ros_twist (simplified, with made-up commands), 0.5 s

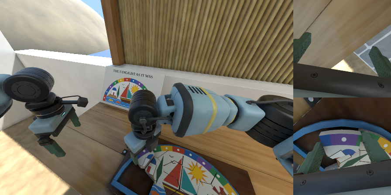R 416 27 62, 0 0 -100, 73 -69 0, 72. L 427 298 111, 0 0 -100, -97 -22 0, 110. Base. Camera 229 6 423, 83 6 -55, 7 -100 0

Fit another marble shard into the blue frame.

right_twist: {linear: {x: 0.000, y: 0.001, z: -0.020}, angular: {x: 0.00, y: 0.00, z: 0.00}}
right_gripper: {position: 0.048}
left_twist: {linear: {x: 0.000, y: 0.000, z: 0.000}, angular: {x: 0.00, y: 0.00, z: 0.00}}
left_gripper: {position: 0.110}
cmd_vel: {linear: {x: 0.000, y: 0.000}, angular: {z: 0.000}}
